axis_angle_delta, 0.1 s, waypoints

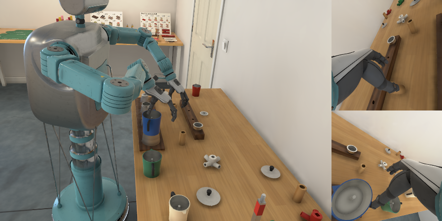R 429 -112 996, -1 1 -100, 97 -23 -1, 96, tips 14 -12 123, 22 104 124, 4 104 125. L 481 216 897, -1 0 -100, -88 47 1, 74, tips 15 -2 124, 21 -91 126, 4 -91 125. Base. Camera 521 -1055 1532, -7 88 -48, 99 11 5

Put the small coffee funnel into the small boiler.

right position: 6.7 -7.7 -3.0; rotation: -0.05 -0.38 -0.92 1.2; thumb: 0.1 0.1 0.1; index: 0.0 0.0 0.1; middle: 0.0 0.0 0.0
left position: 6.3 -7.8 -0.1; rotation: -0.01 -0.05 -1.00 4.3; gripper: 7.4; thumb: 0.0 0.1 0.0; index: 0.0 0.0 0.0; middle: 0.0 0.0 0.0
